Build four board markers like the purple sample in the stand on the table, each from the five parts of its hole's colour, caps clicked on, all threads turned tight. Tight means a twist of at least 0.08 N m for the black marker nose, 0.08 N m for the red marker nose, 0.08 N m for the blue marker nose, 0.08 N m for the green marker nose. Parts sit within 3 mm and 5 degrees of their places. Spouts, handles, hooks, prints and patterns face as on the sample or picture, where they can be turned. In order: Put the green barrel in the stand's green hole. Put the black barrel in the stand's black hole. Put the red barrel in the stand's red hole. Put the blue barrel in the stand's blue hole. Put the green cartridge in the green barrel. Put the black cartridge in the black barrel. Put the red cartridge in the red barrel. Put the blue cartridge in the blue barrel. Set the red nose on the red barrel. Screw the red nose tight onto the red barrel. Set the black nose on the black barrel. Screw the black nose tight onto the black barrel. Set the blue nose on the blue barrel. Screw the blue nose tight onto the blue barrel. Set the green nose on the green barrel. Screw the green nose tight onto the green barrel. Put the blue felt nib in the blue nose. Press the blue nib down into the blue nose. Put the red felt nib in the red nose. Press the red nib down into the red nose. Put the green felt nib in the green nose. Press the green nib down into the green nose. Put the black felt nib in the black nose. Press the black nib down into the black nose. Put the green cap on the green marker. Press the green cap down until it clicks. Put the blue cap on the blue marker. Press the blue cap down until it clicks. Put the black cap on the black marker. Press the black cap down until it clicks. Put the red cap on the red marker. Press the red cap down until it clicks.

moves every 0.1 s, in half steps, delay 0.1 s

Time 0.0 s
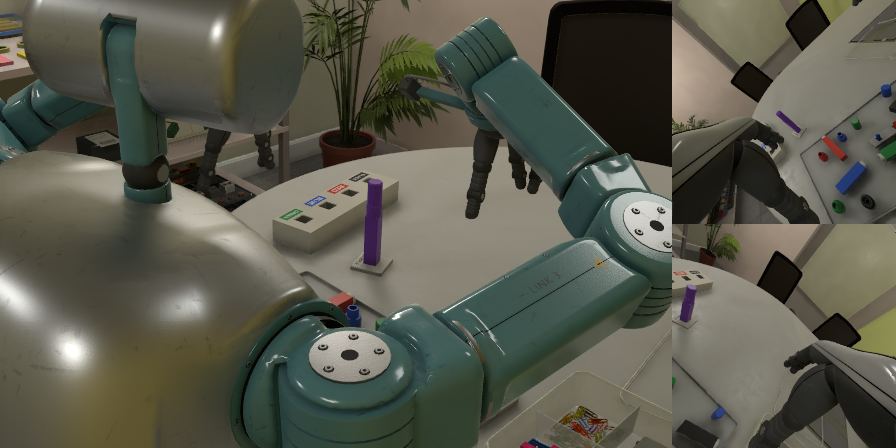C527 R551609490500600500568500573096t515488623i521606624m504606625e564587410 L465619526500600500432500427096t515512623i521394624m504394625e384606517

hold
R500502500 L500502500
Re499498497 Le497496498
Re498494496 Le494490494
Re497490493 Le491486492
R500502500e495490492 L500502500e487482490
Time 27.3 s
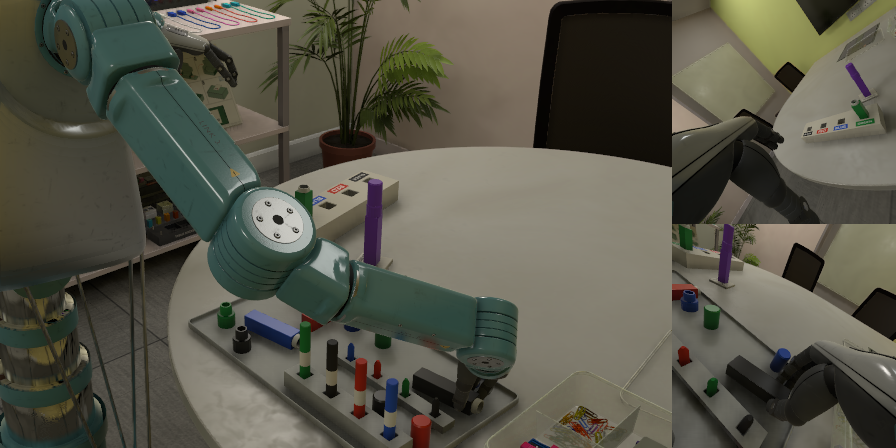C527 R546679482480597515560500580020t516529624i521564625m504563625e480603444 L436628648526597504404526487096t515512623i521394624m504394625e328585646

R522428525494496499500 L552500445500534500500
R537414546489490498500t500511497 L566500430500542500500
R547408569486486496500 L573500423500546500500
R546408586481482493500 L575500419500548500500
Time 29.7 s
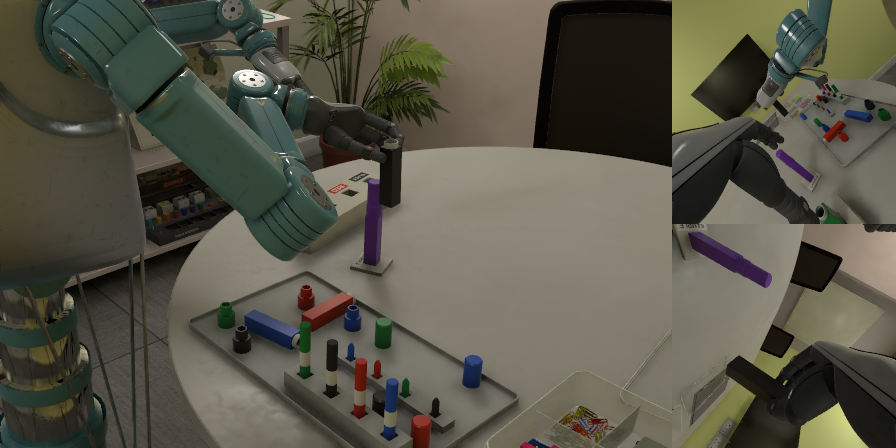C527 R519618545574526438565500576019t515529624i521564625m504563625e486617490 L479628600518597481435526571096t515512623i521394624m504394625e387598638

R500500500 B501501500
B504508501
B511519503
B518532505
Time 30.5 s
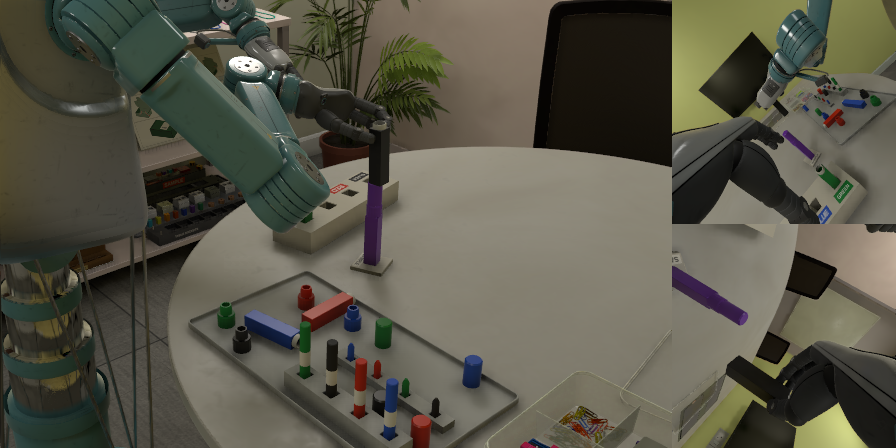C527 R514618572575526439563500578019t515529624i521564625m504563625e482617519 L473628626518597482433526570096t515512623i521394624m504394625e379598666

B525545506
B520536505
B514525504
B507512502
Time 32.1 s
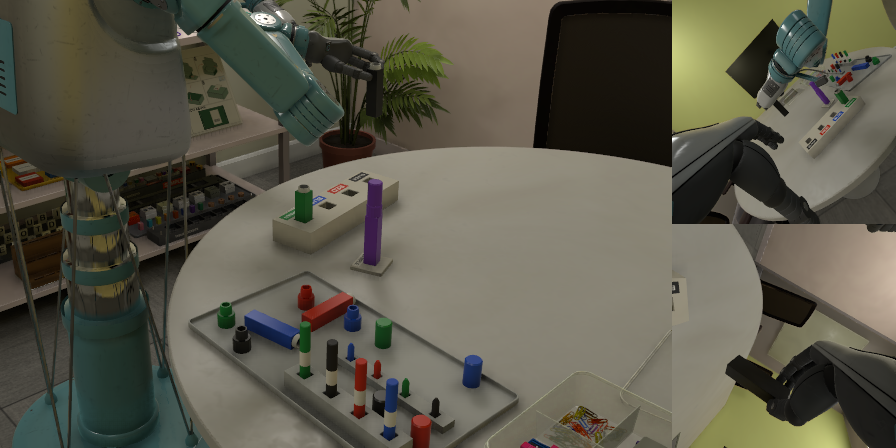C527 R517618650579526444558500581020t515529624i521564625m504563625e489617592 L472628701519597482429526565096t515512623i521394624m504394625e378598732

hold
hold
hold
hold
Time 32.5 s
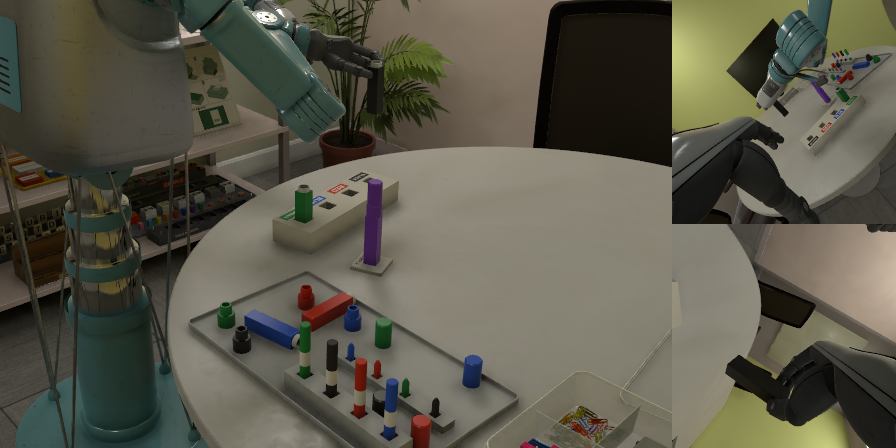C527 R517618650579526444558500582020t515529624i521564625m504563625e489617592 L472628701519597483429526565096t515512623i521394624m504394625e378598732

hold
hold
R500512500e487512494
R499530502e471526489
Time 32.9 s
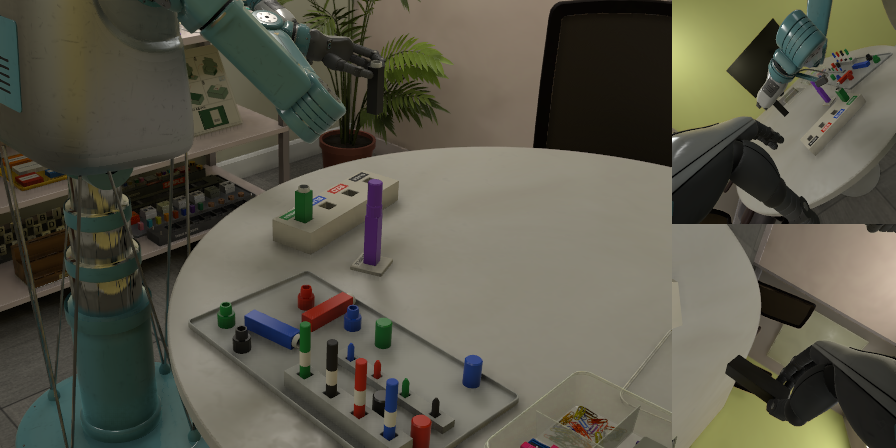C527 R517618650579526444558500582020t515529624i521564625m504563625e488618591 L472628701519597483429526565096t515512623i521394624m504394625e378598732

R499556502e452540482
R500578500e436548478
R500598500e427548477
R500606500e443534482
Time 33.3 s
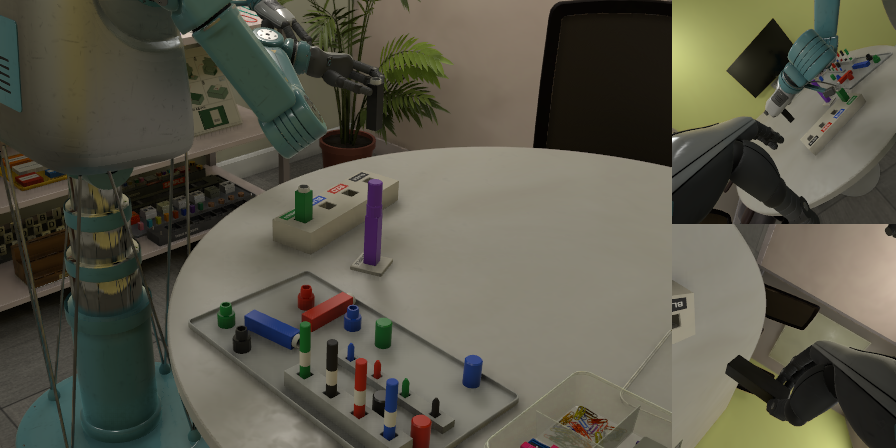C527 R517631650578526444558500581020t515529624i521564625m504563625e475627588 L472628701519597483429526565096t515512623i521394624m504394625e378598732

R499594502
R500574500
R500552500
R500534500
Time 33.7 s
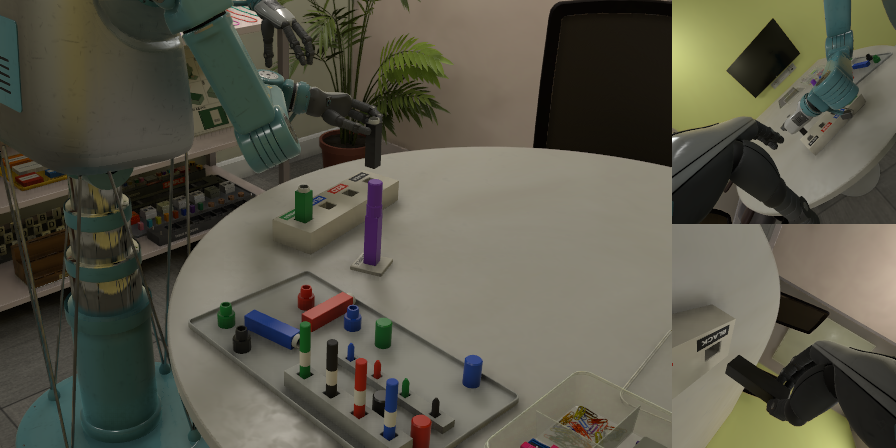C527 R517650650579525444558500581020t515529624i521564625m504563625e470630586 L472628701519597483429526565096t515512623i521394624m504394625e378598732

R499516502
hold
R500500500
hold
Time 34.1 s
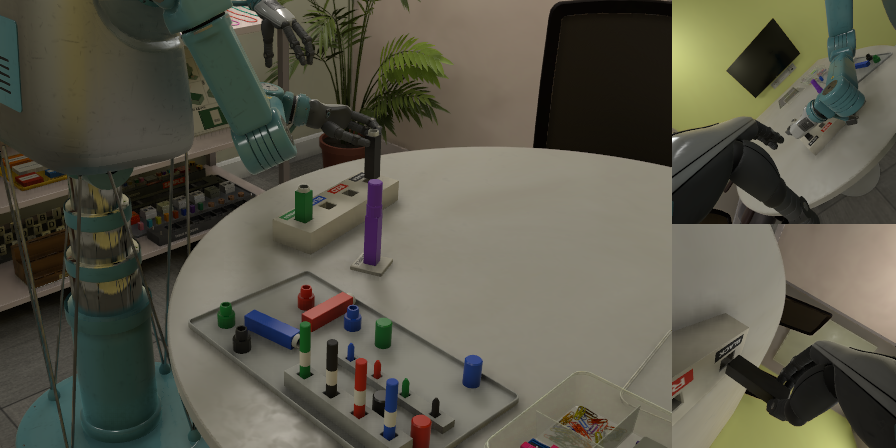C527 R517653651579526444558500582020t515529624i521564625m504563625e469630587 L472628701519597483429526565096t515512623i521394624m504394625e378598732

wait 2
R499502502499500502500
R499504506495500501500
R499506506495500501500
R498506503
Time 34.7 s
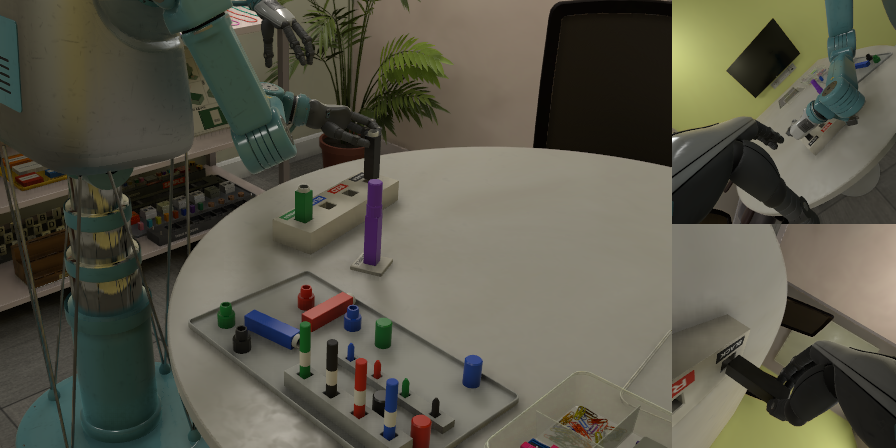C527 R517654651579525443558503581020t515529624i521564625m504563625e469630588 L472628701519597483429526565096t515512623i521394624m504394625e378598732

R499508502
R500510500
R500510500
R500510500
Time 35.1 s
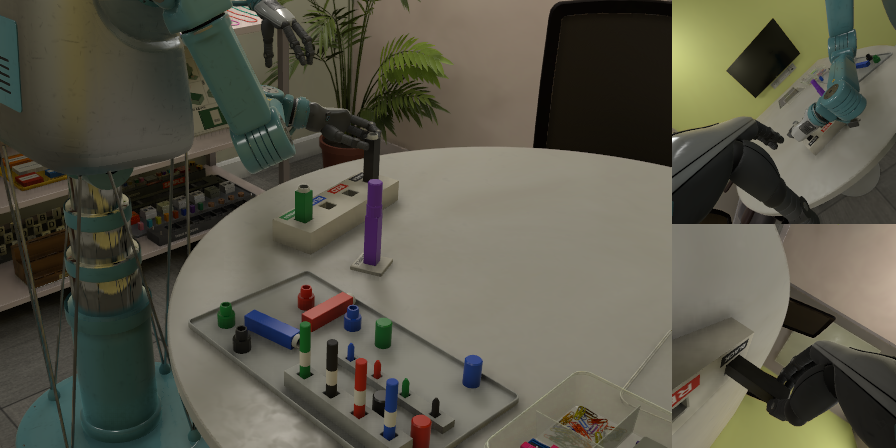C527 R517656651578525443558503581020t515529624i521564625m504563625e469631588 L472628701519597483429526565096t515512623i521394624m504394625e378598732

R500510500
R500512500
R500512500
R500510500
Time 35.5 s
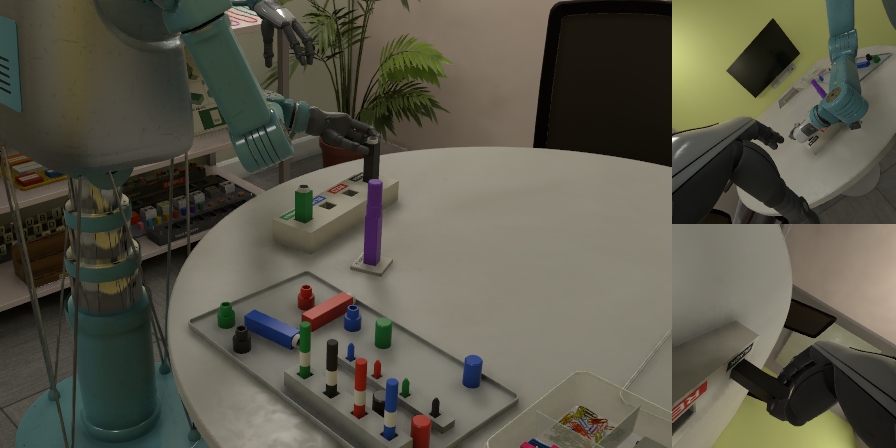C527 R517658652578525443558503581020t515529624i521564625m504563625e468631588 L472628701519597483429526565096t515512623i521394624m504394625e378598732

R500510500
R500510500
R500512500
R500512500
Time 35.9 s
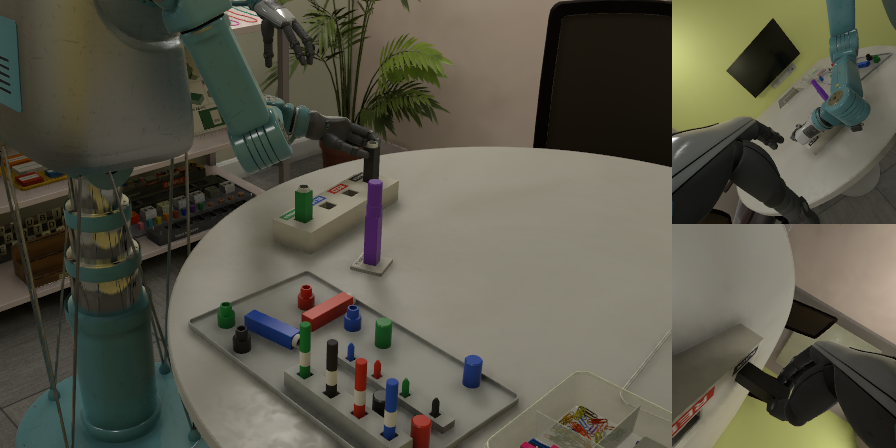C527 R517660652578525443558503581020t515529624i521564625m504564625e467631589 L472628701519597483429526565096t515512623i521394624m504394625e378598732

R500510500
R500510500
R500512500
R500512500
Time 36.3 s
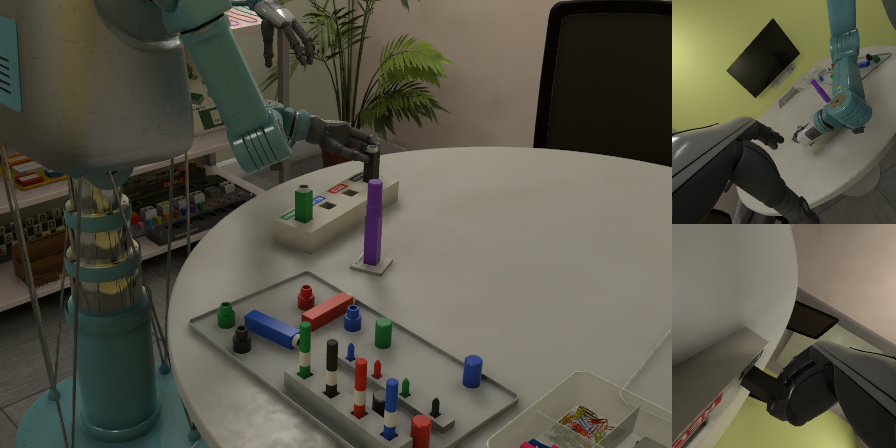C527 R517663652578525443558503581020t515529624i521564625m504564625e467631589 L472628701519597483429526565096t515512623i521394624m504394625e378598732

R499510502
R499510502
R500508500
hold
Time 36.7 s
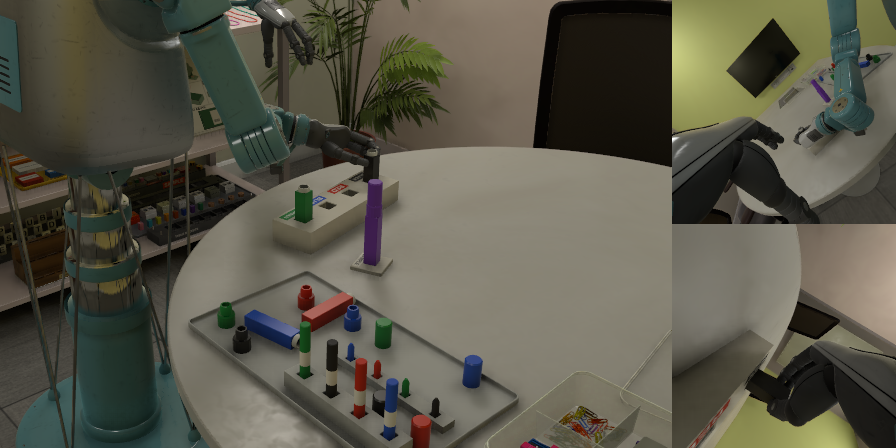C527 R517665652579525443558503581020t514529624i520563625m504564625e466631590 L472628701519597483429526565096t515512623i521394624m504394625e378598732

R500500500t503511497
hold
hold
hold
hold
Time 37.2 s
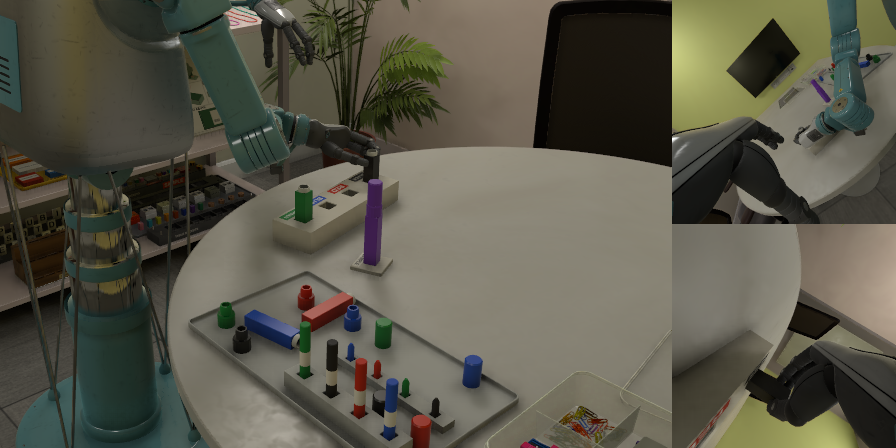C527 R517664652578525443558503581020t515529624i520563625m504563625e466631589 L472628701519597483429526565096t515512623i521394624m504394625e378598732

hold
R500502500t501507498i500496499m500497499
Rt500502500i500499500m500499500
Rt500499500i500501500m500501500
R498498499t500499500i500502500m500502500
R492482505t501498500i500502500m500502500
R485460509i500503500m500503500
R478440517498500499500t500495500i500506500m500507500
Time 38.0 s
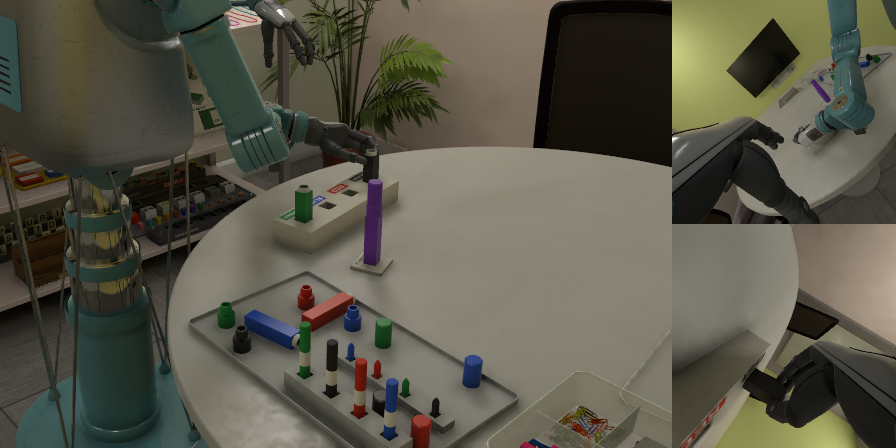C527 R515661653579525443558503582025t515526624i520566625m504566626e466632590 L472628701519597483429526565096t515512623i521394624m504394625e378598732

R471426520497500501500
R469404521499498506500
R471390508500494512500
R492398467498488522500i501501500e507498469
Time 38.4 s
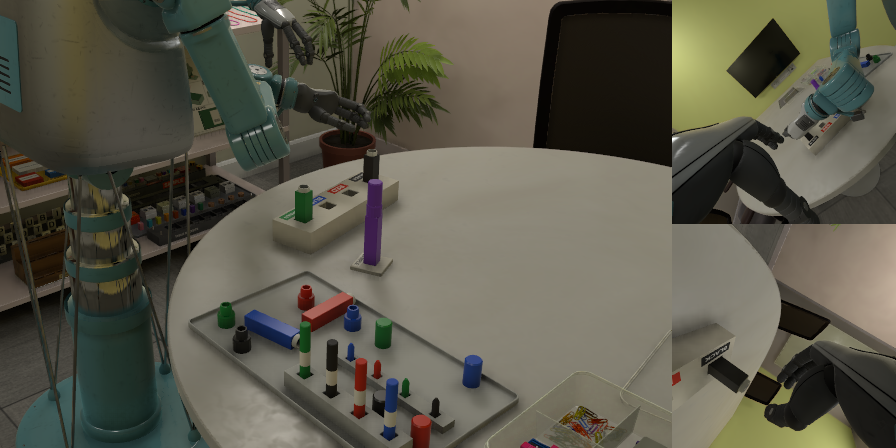C527 R509641656579529445555506583035t515522624i520572625m504572626e467631592 L472628701519597483429526565096t515512623i521394624m504394625e378598732

R517416422496484530500
R539438395495482535500
R548456387495478539500
R549468385496478542500
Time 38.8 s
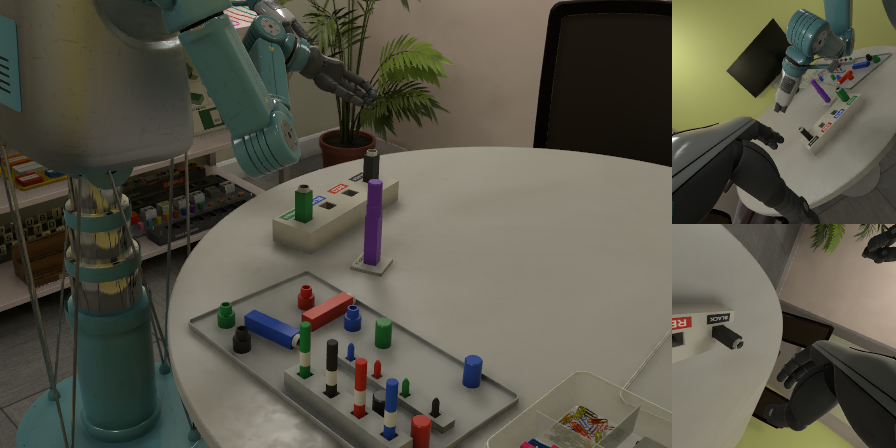C527 R515628636576547455540521589036t515522624i521572625m504572626e473627572 L472628701519597483429526565096t515512623i521394624m504394625e378598732

R548476387497478543500
R543484391496478545500
R539490395496476545500e498430389
R532494390495476546500e483434401
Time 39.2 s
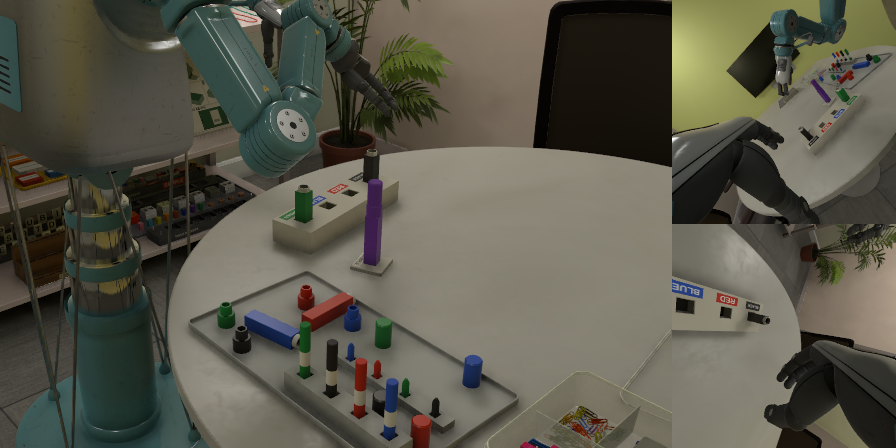C527 R524625613564569466514533593036t515522624i521572625m504572626e477612545 L472628701519597483429526565096t515512623i521394624m504394625e378598732

R526498385495474551500e477446423
R518502378494472555500e477464449
R508510376495472558500
R492520375495472558500e489464465
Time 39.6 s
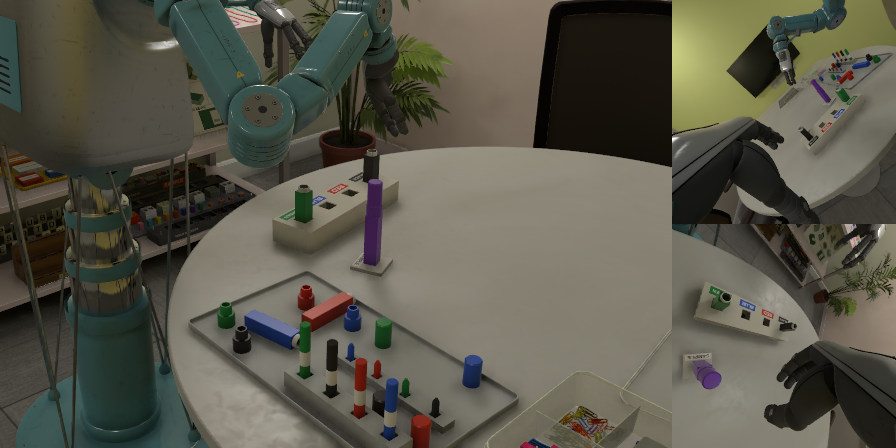C527 R527627588539588474481535592036t515522624i521572625m504572626e472604533 L472628701519597483429526565096t515512623i521394624m504394625e378598732

R478530379494470555500e491438453
R469538382494472555500e494422449
R462546390494474552500e499432464
R457558398494476548500e503444476
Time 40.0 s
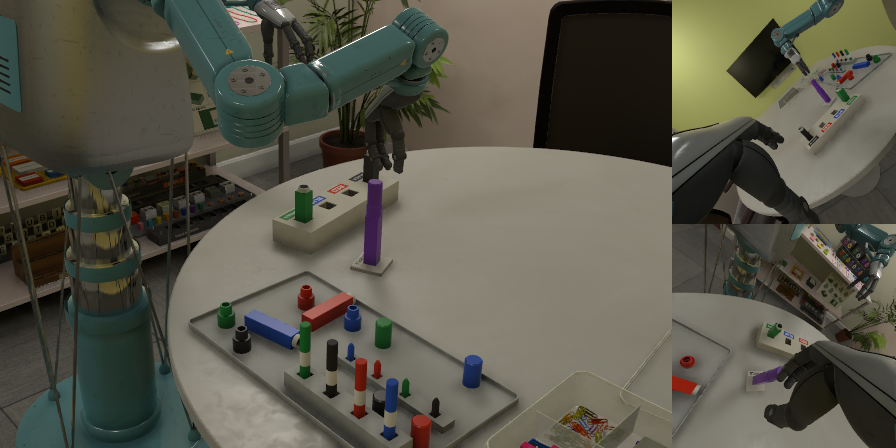C527 R519635563507597477450524583036t515522624i521572625m504572626e470590523 L472628701519597483429526565096t515512623i521394624m504394625e378598732

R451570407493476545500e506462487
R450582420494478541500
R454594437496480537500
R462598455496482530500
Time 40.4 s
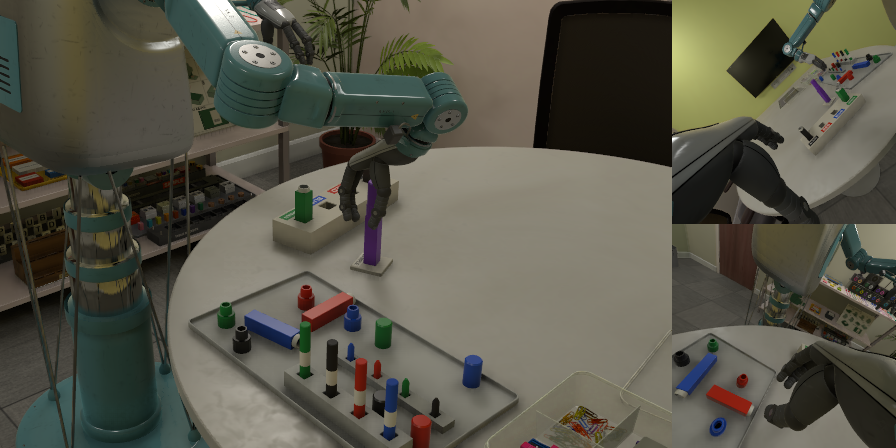C527 R507655545479594472430505572036t515522624i521572625m504572626e473586523 L472628701519597483429526565096t515512623i521394624m504394625e378598732

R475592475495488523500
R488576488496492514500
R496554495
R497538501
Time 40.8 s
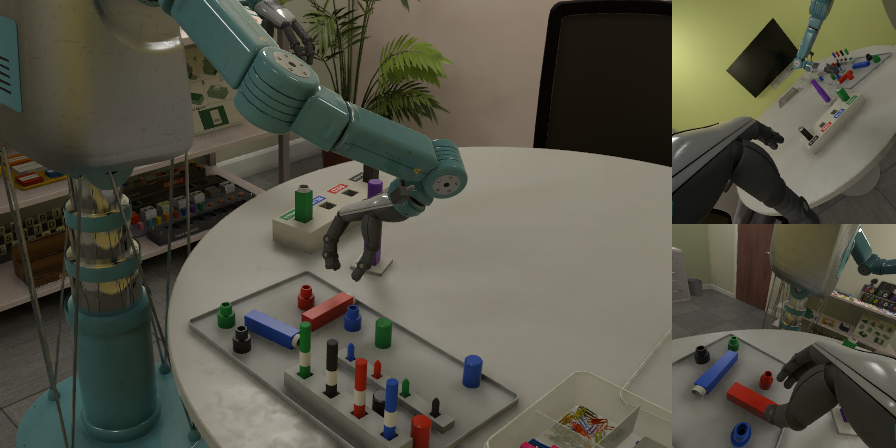C527 R504668542472591469427500568036t515522624i521572625m504572626e479591530 L472628701519597483429526565096t515512623i521394624m504394625e378598732

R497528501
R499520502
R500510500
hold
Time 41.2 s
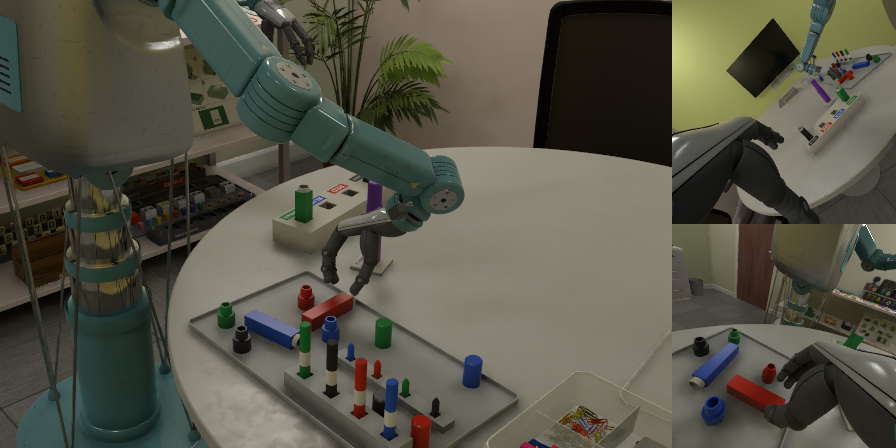C527 R504672542472591469427501568036t515522624i521572625m504572626e480594531 L472628701519597483429526565096t515512623i521394624m504394625e378598732

R500500500
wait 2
R500510500502500501500
R499520502
R499528502
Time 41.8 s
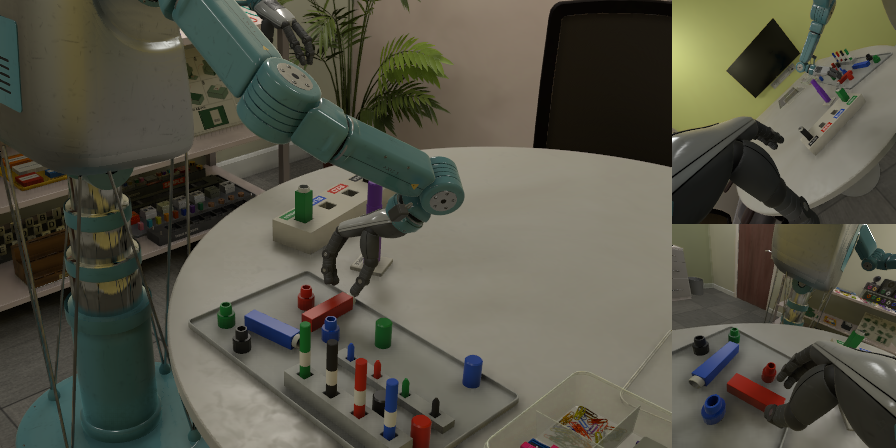C527 R504674542472591470427500568036t515522624i521572625m504572626e480596533 L472628701519597483429526565096t515512623i521394624m504394625e378598732

R500528500
R500524500
R500520500
hold
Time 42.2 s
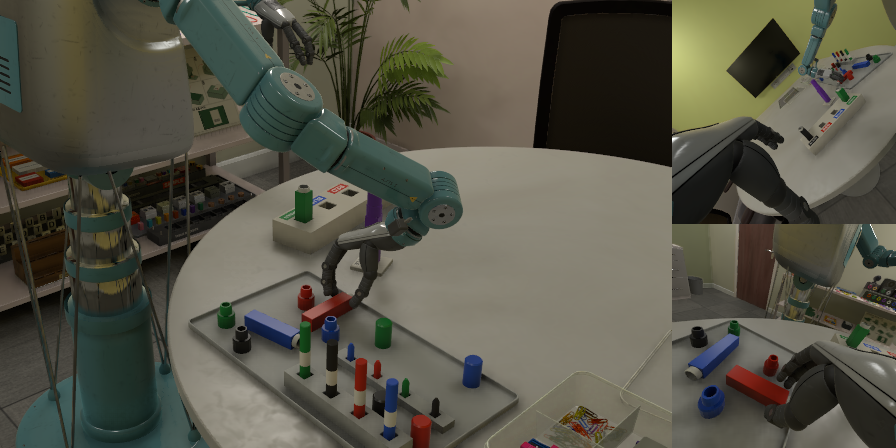C527 R504679543472591470427500568036t515522624i521572625m504572626e480599536 L472628701519597483429526565096t515512623i521394624m504394625e378598732

hold
R500500500
hold
Rt501502500i500498500m500496499
Rt501505500i500495500m500494499
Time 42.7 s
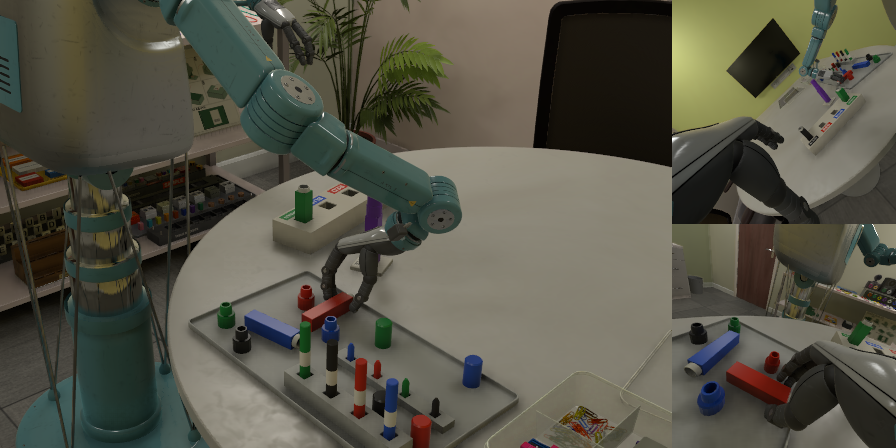C527 R504680542472591470427500568035t515522624i521572625m504571625e480600536 L472628701519597483429526565096t515512623i521394624m504394625e378598732

Rm500495500
Rt500504500i500495500m500496500
Rt500503500i500495500m500496500
Rt500503500i500495500m500495500
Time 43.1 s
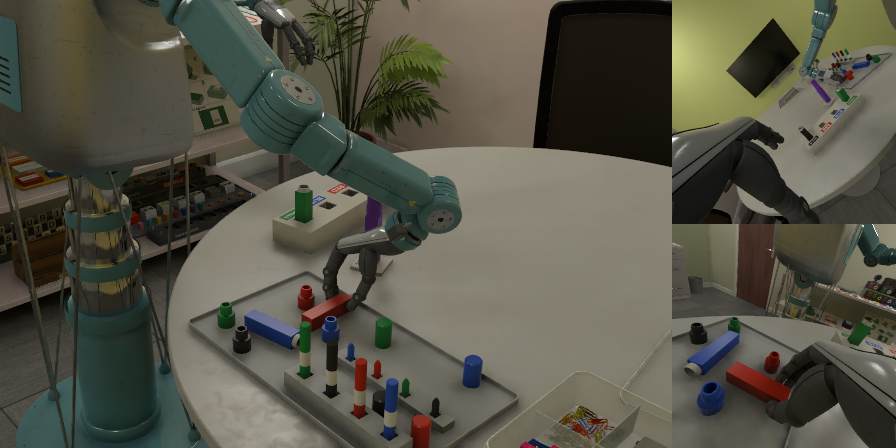C527 R504680542472591470427500568023t515527624i521565625m504565625e480600536 L472628701519597483429526565096t515512623i521394624m504394625e378598732

Rt500504500i500495500m500495500
Rt500502500i500499500m499500500
Rt500507498i499497499m500500499
Rt501511497i499494498m500498499
R500498500501502498500t501511497m500497499
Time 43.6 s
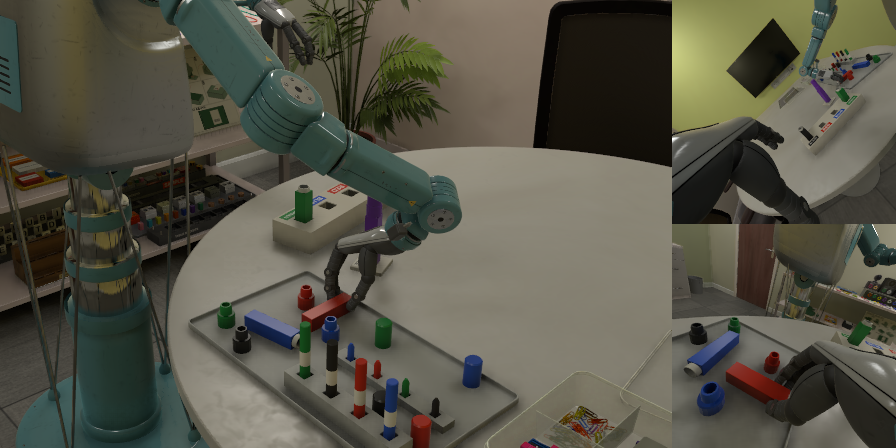C527 R504680542472591470427500568021t515528624i521564626m504564625e480600536 L472628701519597483429526565096t515512623i521394624m504394625e378598732

R502482501t501511497i500491497m500495498
R504464500500504496500
R516446505502512482500
R530432512504522467500t501512497
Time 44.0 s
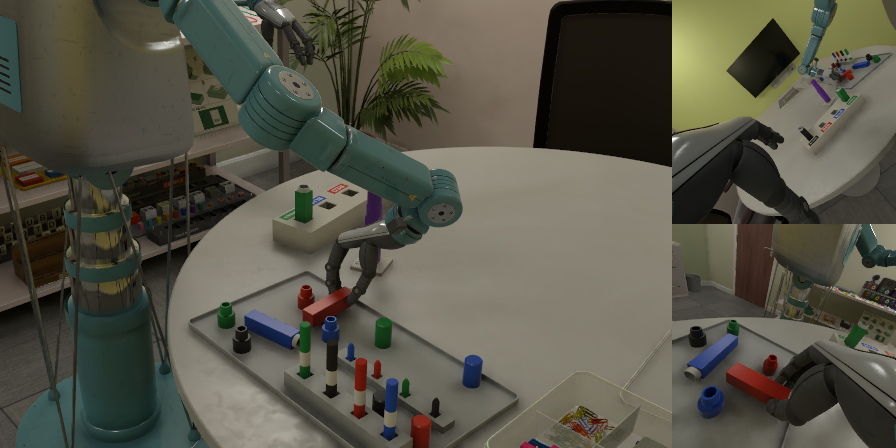C527 R505675543474592471429502570019t515529624i521563625m504563625e478593530 L472628701519597483429526565096t515512623i521394624m504394625e378598732

R548424525505530456500
R563426539505534449500
R571434548506536445500
R574442555507538443500
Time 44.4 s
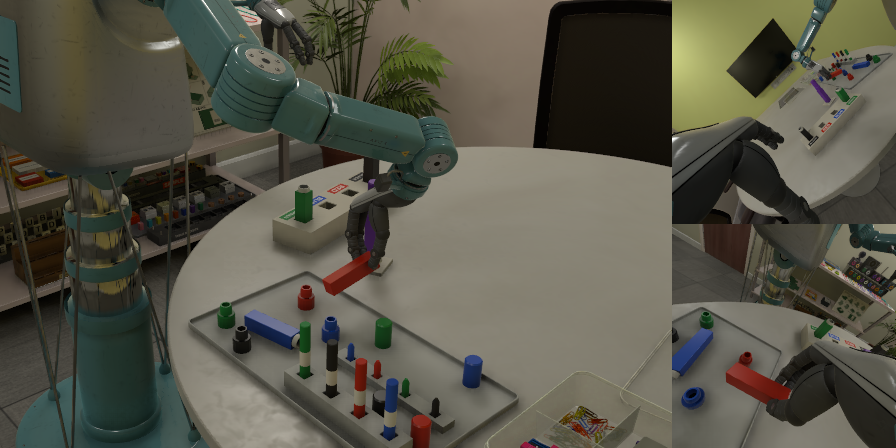C527 R519658551506597477454523586019t515529624i521563625m504563625e468587521 L472628701519597483429526565096t515512623i521394624m504394625e378598732

R572452563507538443500
R568458569507538443500
R561466577507538443500
R554472584505538442500
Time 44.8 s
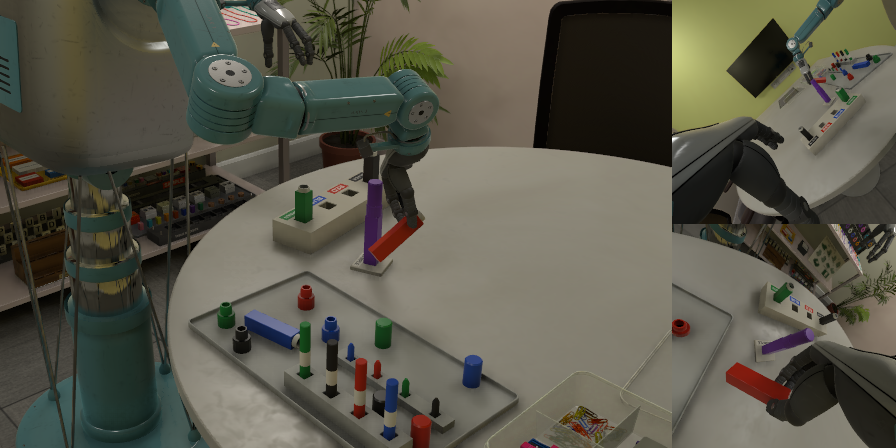C527 R533649563534591475487531594019t515529624i521563625m504563625e461592520 L472628701519597483429526565096t515512623i521394624m504394625e378598732

R537476593507536443500
R521480600506534445500e482578541
R498486607506532448500e474604566
R477490615507530450500e461620591
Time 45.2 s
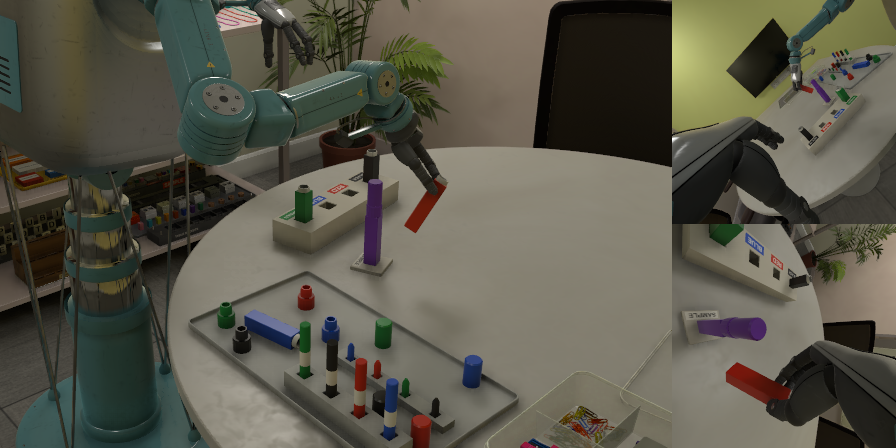C527 R541644582560572465524525594019t515529624i521563625m504563625e457608529 L472628701519597483429526565096t515512623i521394624m504394625e378598732

R452494616505528456500
R436496613504524463500
R423500607503520469500
R414506602501516475500
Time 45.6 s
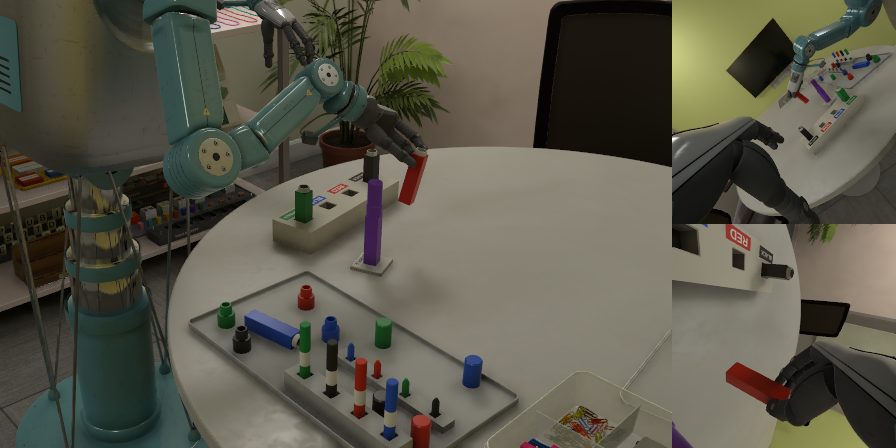C527 R531642606571554455547511588019t515529624i521563625m504563625e443630553 L472628701519597483429526565096t515512623i521394624m504394625e378598732

R414512598501512479500e453532577
R417518594500510481500e488518554
R428526583499508486500e511512544
R444534569501506491500e521510539
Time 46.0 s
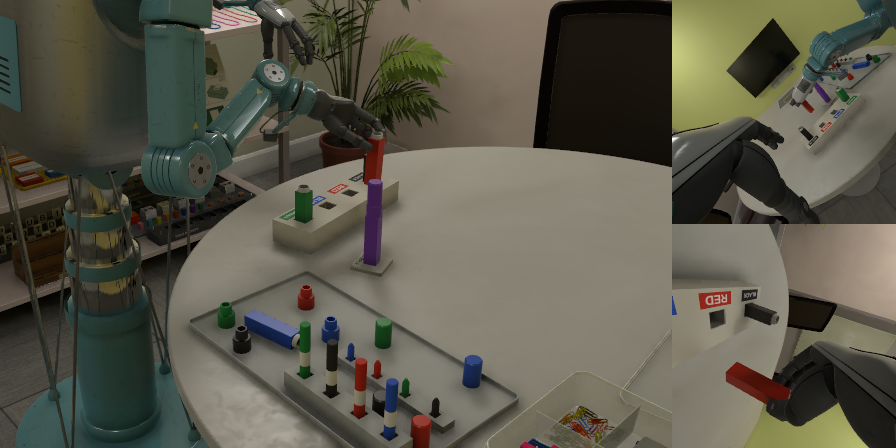C527 R513645627574544449556502583019t515529624i521563625m504563625e438635567 L472628701519597483429526565096t515512623i521394624m504394625e378598732

R465536546501502494500e519506526
R482534522e506502513
R493524507500500500500e500500504
hold
